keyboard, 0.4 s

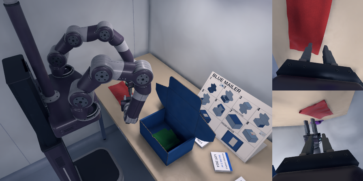R -68 821 877, -10 30 95, -99 0 -10, 30. L -41 901 1010, -1 100 0, 88 1 47, 38. Base. Camera 951, -2 66 75, 100 3 0

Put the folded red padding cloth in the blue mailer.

L> a1 f26 w1
